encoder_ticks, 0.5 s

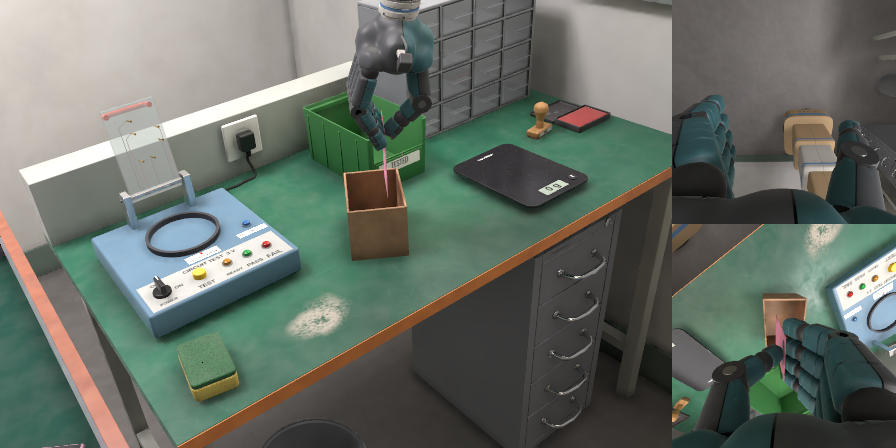R joints -15 83 68 85 -65 7, 309 -804 226, 11 -14 -98, 83 -53 17, 0, tips 0 -14 179, 43 9 183, 14 9 183, -14 9 183, -43 9 183. L joints 54 16 63 18 -116 99, 653 241 309, 0 0 -100, 0 -100 0, 156, tips 0 97 180, 43 -93 183, 14 -93 183, -14 -93 183, -43 -93 183. Torso joints 636. Camera 913 -7 678, -44 -72 -54, -82 57 -9
1878,2988,2824,3010,1313,2131,0,0,-14,179,43,9,183,14,9,183,-14,9,183,-43,9,183,2666,2228,2769,2256,730,3178,156,0,97,180,43,-93,183,14,-93,183,-14,-93,183,-43,-93,183,636

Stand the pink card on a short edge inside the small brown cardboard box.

1760,2928,2859,3040,1543,2091,0,0,-6,176,43,6,182,14,5,181,-14,5,181,-43,5,181,2667,2228,2766,2256,732,3178,156,0,97,180,43,-93,183,14,-93,183,-14,-93,183,-43,-93,183,636
